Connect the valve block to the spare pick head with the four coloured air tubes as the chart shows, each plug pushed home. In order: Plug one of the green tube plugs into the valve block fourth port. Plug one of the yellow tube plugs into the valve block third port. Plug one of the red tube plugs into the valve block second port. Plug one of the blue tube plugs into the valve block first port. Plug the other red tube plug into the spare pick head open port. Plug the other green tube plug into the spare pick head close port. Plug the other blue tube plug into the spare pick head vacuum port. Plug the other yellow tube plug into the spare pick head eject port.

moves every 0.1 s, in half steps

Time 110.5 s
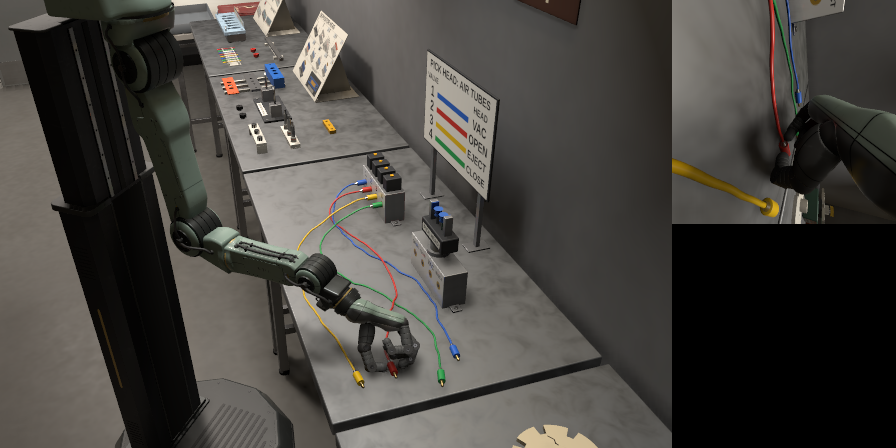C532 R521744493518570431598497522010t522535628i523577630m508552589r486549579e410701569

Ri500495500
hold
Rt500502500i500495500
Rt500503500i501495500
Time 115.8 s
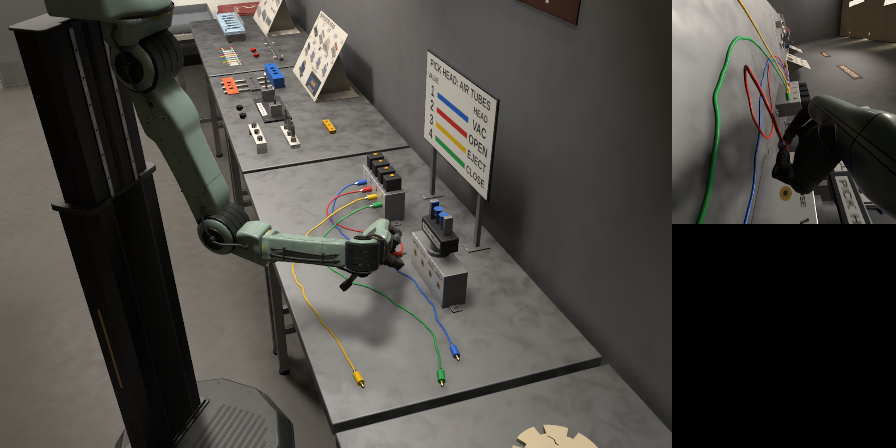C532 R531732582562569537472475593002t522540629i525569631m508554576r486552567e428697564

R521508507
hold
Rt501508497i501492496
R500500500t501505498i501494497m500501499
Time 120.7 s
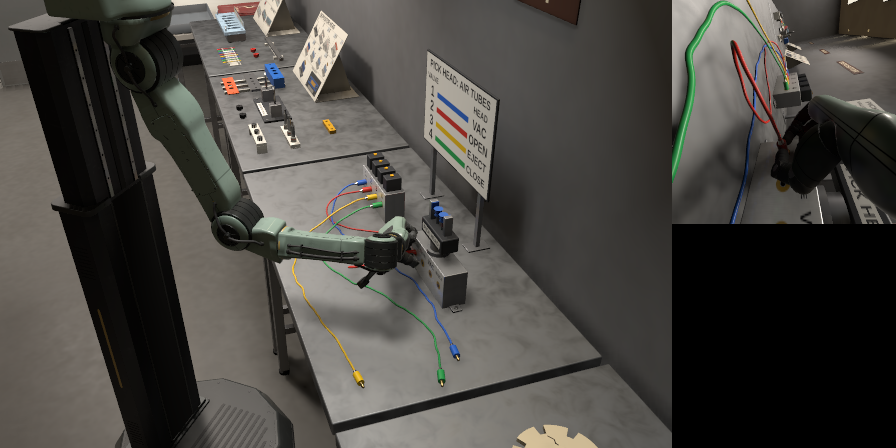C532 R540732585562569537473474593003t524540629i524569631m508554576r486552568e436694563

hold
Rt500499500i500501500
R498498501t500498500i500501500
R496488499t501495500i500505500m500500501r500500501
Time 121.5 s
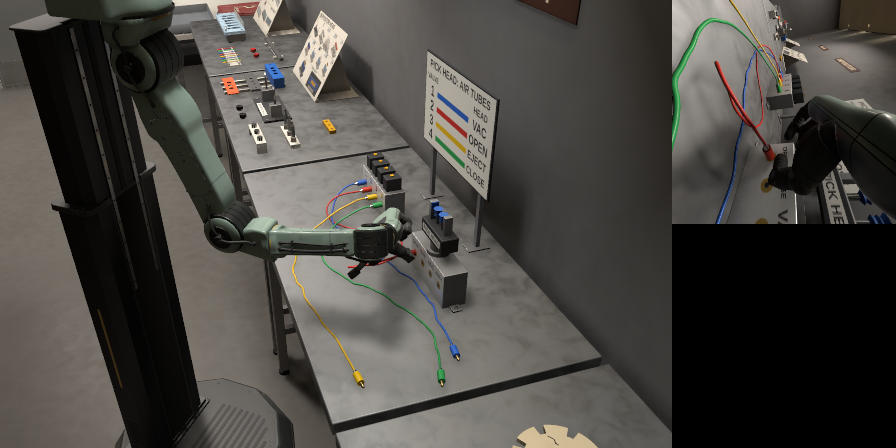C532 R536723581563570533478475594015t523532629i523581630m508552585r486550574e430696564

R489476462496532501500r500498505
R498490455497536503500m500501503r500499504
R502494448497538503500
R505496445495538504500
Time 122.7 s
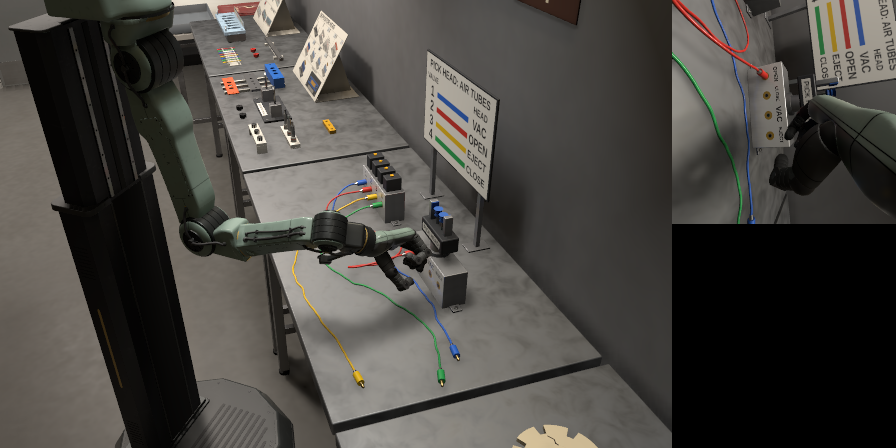C532 R539720540559575470558486580016t522532629i523581630m508553590r486549580e416700567

R513504430492540502500
R513504430494538502500
R513504430495538504500
R512506432493538504500
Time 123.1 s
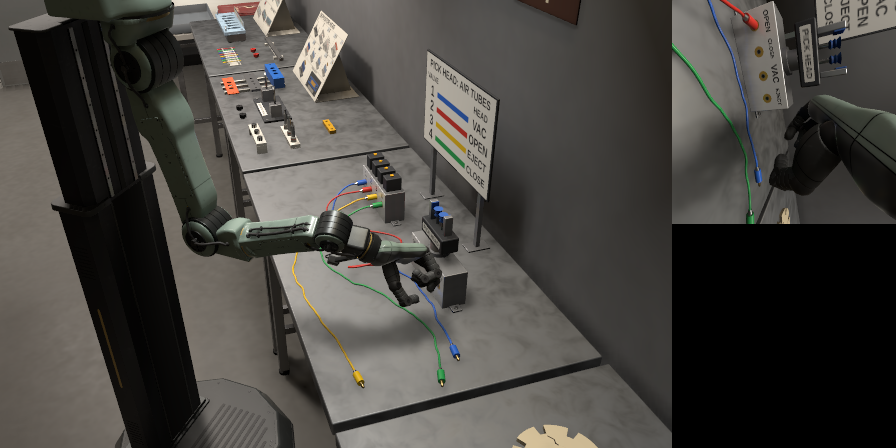C532 R541721523546575452580490560016t522532629i523581630m508553590r486549580e418700566

R512506432492538502500
R512506434494538502500
R512510434495538504500
R513512436493538504500
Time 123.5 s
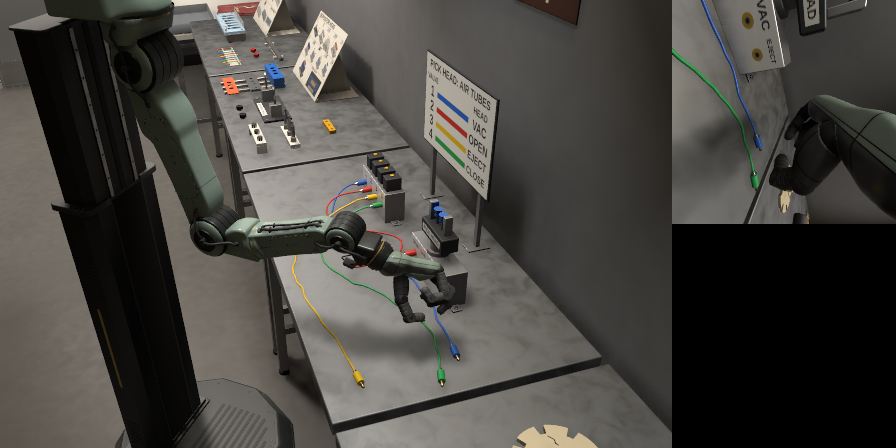C532 R543723507528574438594494534016t522532629i523581630m508553590r486549580e424698564

R512514440493538504500
R511516445495538504500
R511522451494538502500
R509534458494532502500
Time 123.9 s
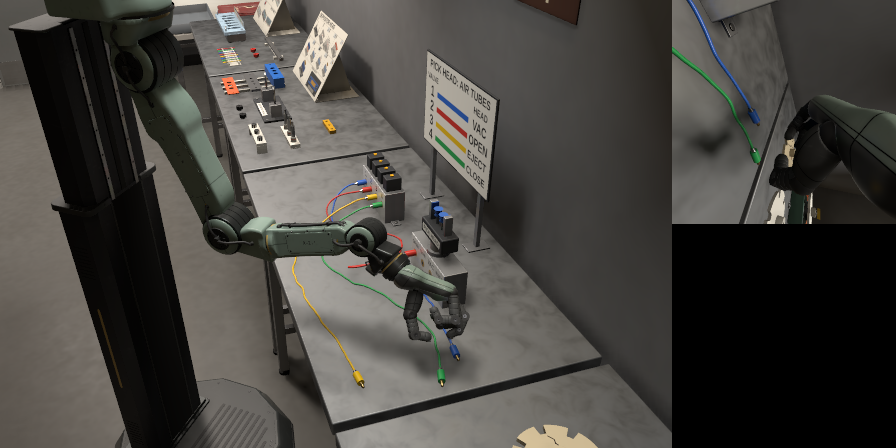C532 R544727494507572431600496506016t522532629i523581630m508553590r486549580e432695562

R507544465494524502500
R504542476496514501500
R501532489
R499518498
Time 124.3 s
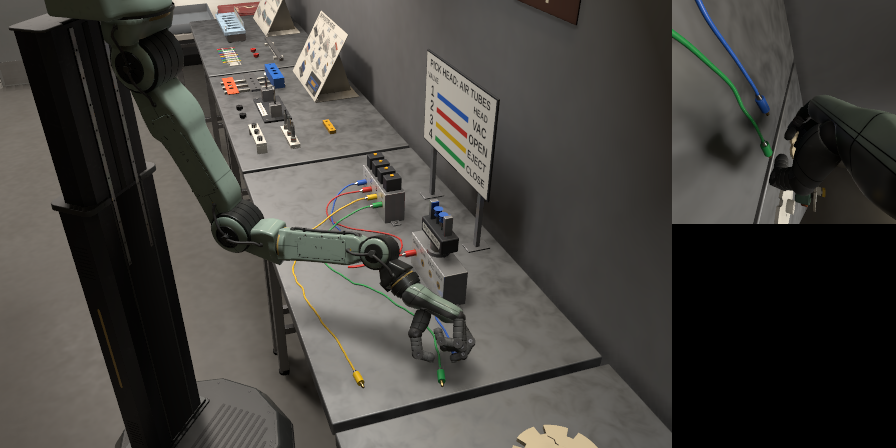C532 R545735488498570429600497494016t522532629i523581630m508553590r486549580e436693560

hold
hold
hold
R499508498
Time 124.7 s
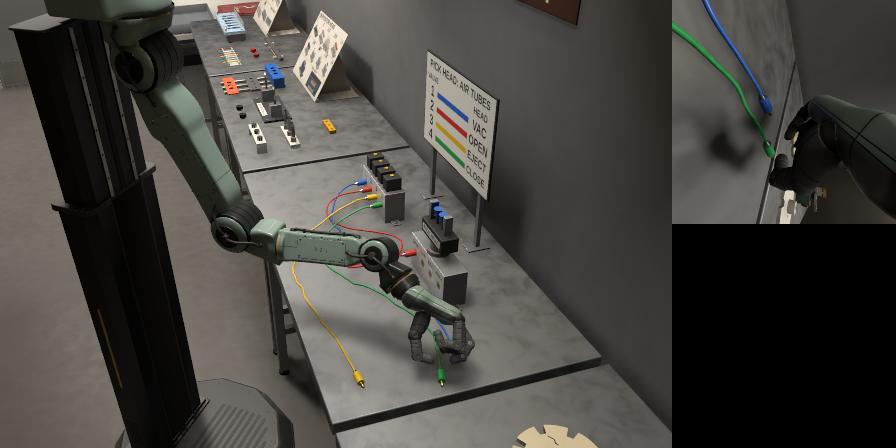C532 R545736488498570429600497494016t522532629i523581630m508553590r486549580e436693560

R498518494
R500528492
R500532492
R501528496
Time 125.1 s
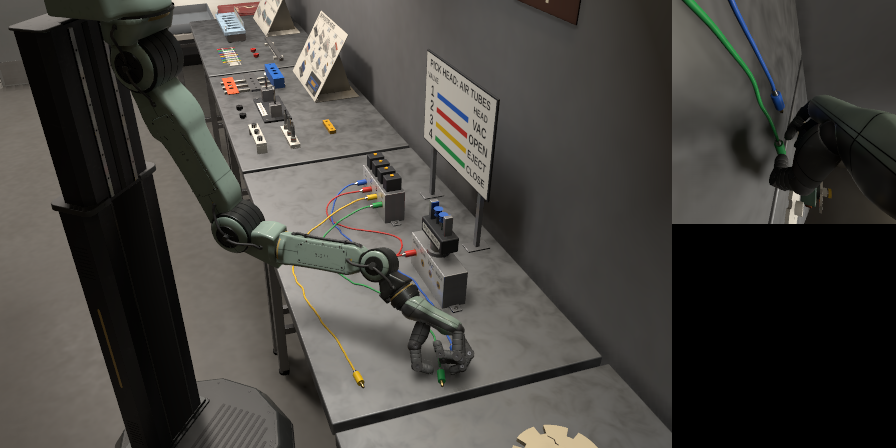C532 R545742486498570429600497494016t522532629i523581630m508553590r486549580e437693560

R500520500
R498510501
hold
R500504500t501500500
hold
Rt501501501i499499501
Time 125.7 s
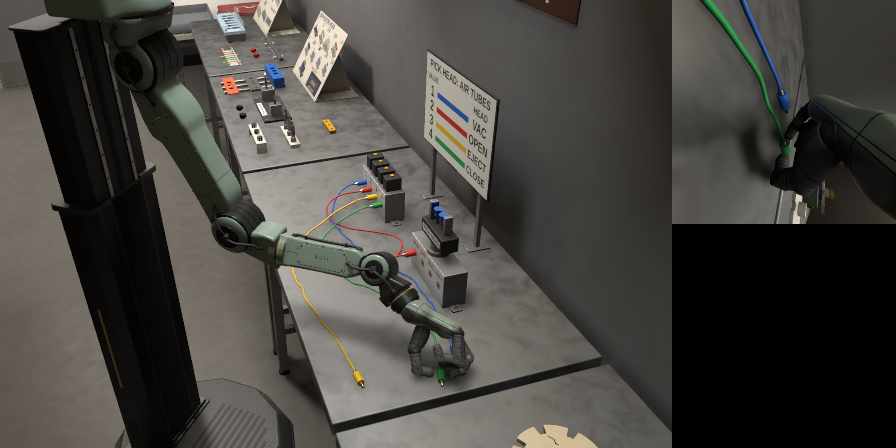C532 R545744486498570429600497494015t521532628i523581630m508553590r486549580e437693560

Rt501505501i500496501
hold
Rt501504500i501495500
Ri501495500
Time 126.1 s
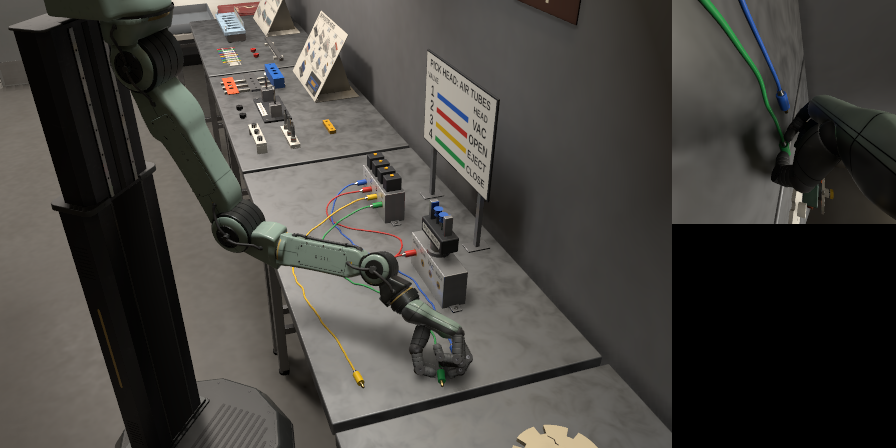C532 R545744486498570429600497494009t521537629i523577631m508553590r486549580e437693560

Ri501495500
Rt501501500i501495500
Rt500502500i500495500
Rt500503500i500495500
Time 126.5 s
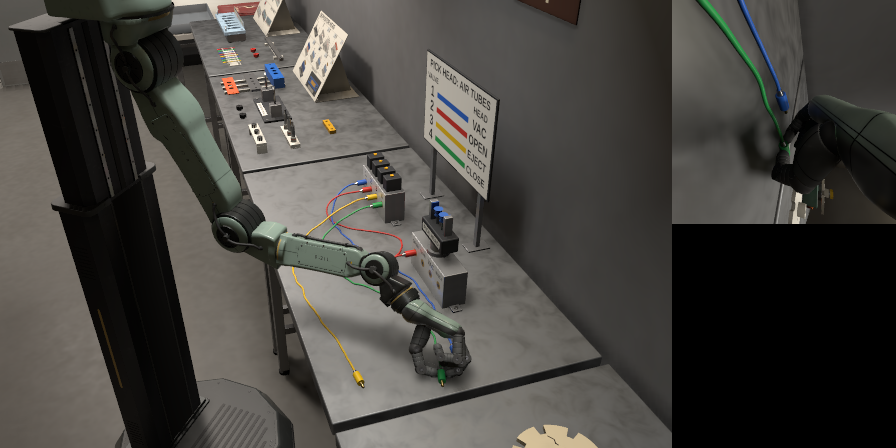C532 R545743486498570429600497494004t522538629i524572631m508553590r486549580e437693560

Rt500503500i500495500
Rt500500499i500498499
Rt501503497i501496497m500500498r500500498
Rt501507496i501493495m500499496r500500496
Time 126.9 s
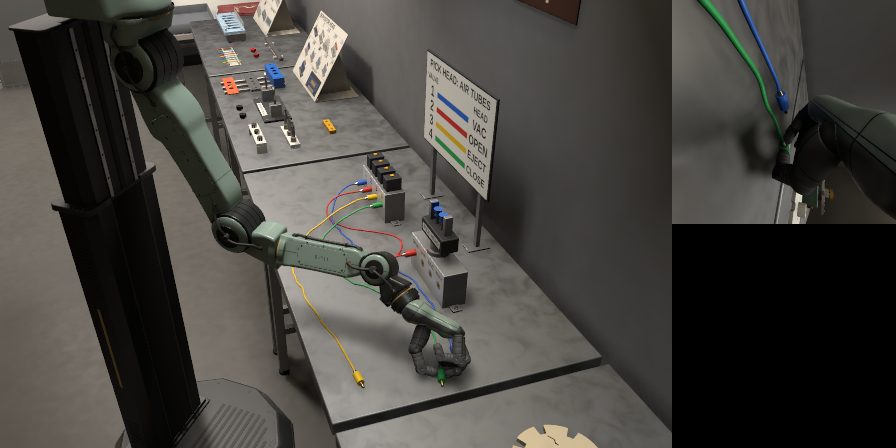C532 R545744486498570429600497494003t522539628i524570630m508553588r486549578e437693560

Ri501492497
R498502501t501508498i501492497m500500496r500500496
R498492501m500500496r500500497
R498480501t501508497i502491496m500500496r500500497
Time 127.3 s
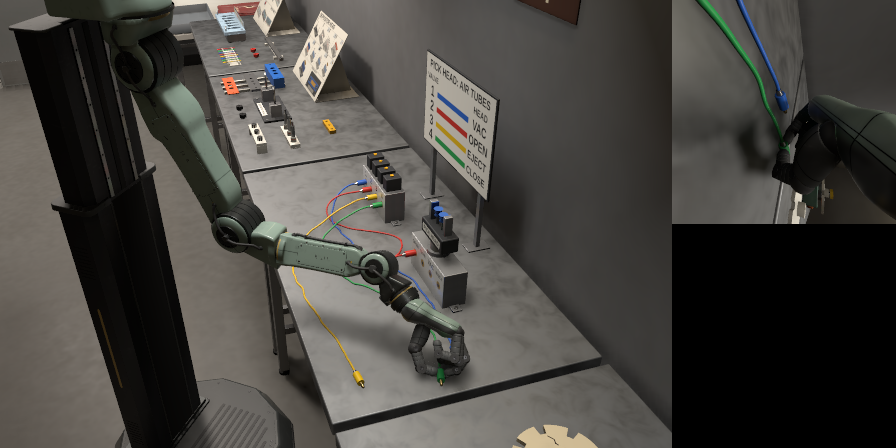C532 R545742486498570429600497494002t522540628i524570631m508552583r486549574e437693560

R499470498t500506498i501494497m500500496r500501497
R500472500t501503498i501496498m500500496r500501497
R500482500t500503499m500500496r500501497
Rm500501497
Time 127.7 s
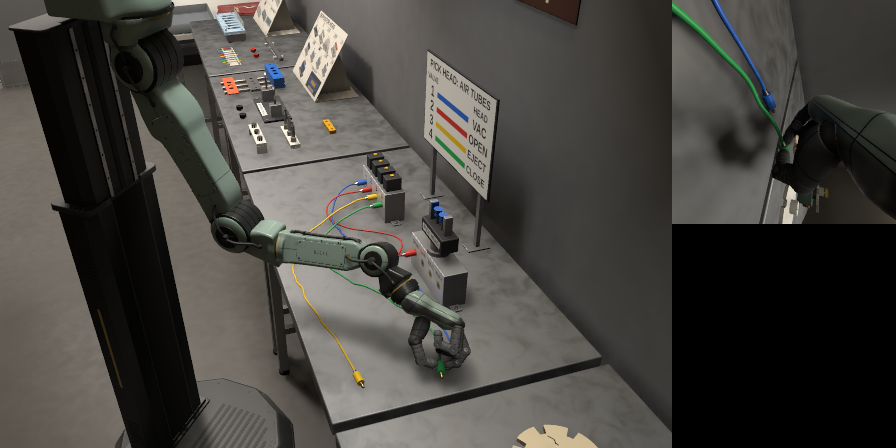C532 R545738486498570429600497494002t522540628i525570631m508552578r486550570e436693560

Rr500501498
hold
hold
R499498502500496500500
R495498505500490500500
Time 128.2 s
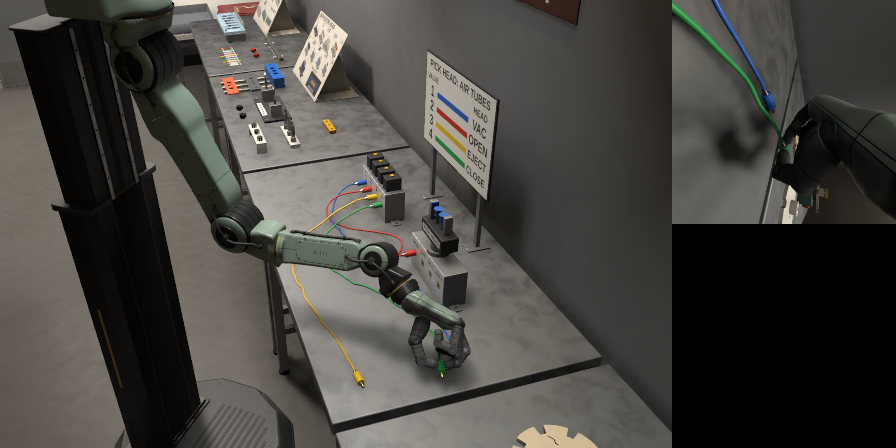C532 R545738487499570428600497495003t522539628i525570631m508553577r486551568e436693560

R493500510500482500500
R489498513500476500500
R488496516500470500500t501504498r500501500
R486496516502466499500t501505498i501495498
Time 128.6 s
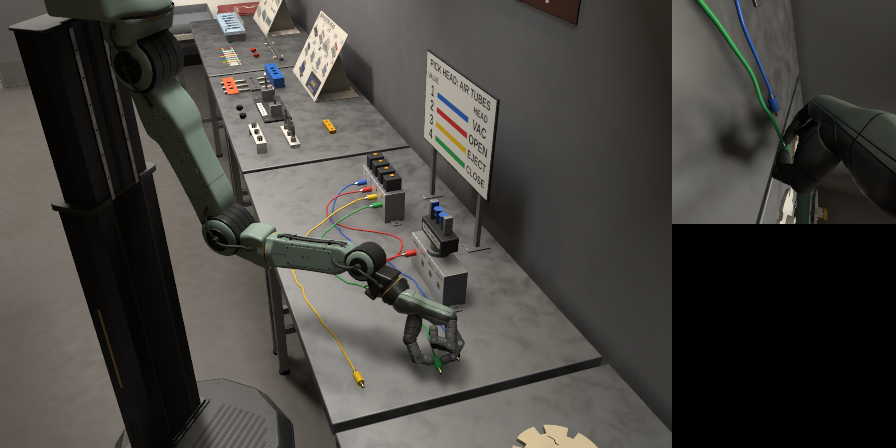C532 R543737490511570429599497513003t522540628i525570631m508553577r486551568e430696561

R486498516502464499500t501506498i501494497m500501499
R487498518500464500500t501507498i501493497r500500499
R487496518500464500500t501508497i501492496
R486496516502464501500
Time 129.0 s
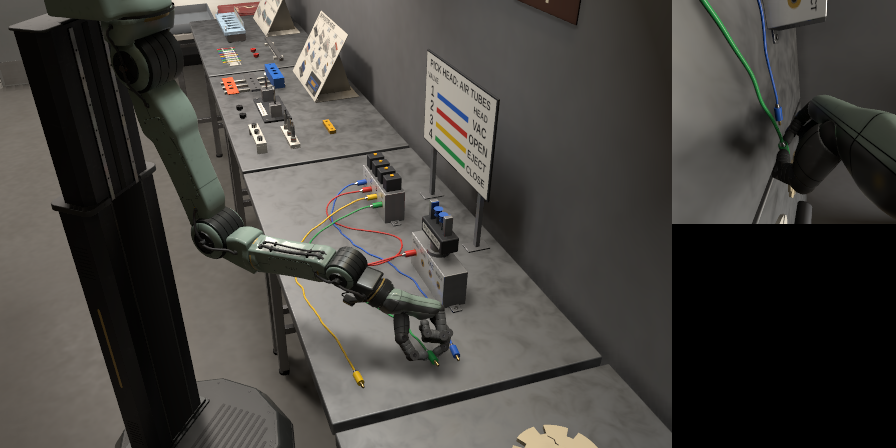C532 R541736494530570435592498540003t522540629i524570631m508554576r486551567e424697561

R486496516502464501500
R486496516500462500500i502491495
R487496518502462499500
R487496520502464499500
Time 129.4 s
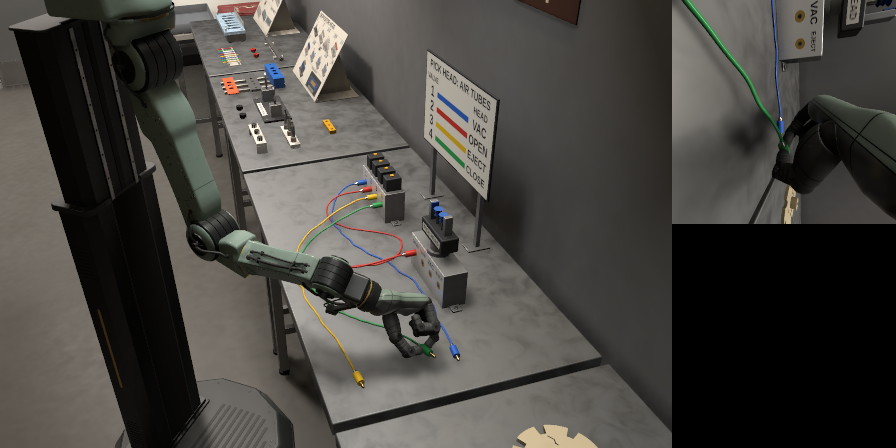C532 R538735499547570446577497564003t522540629i525570631m508554576r486551567e422698558

R488496524502464499500
R487496527504464501500
R484496532504464501500
R483498534504464501500
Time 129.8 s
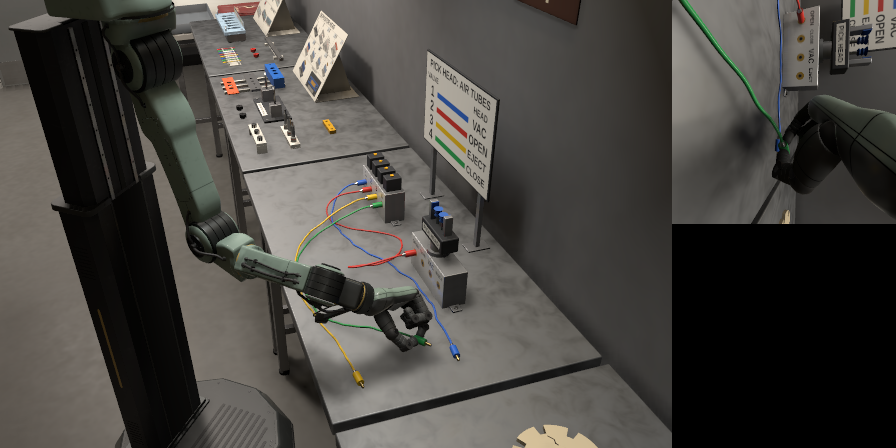C532 R536734505561570462556496583003t522540629i525569631m508554576r486551567e422697556

R484498538506462500500
R485496542506462500500
R483496542506464500500
R483498542507464502500
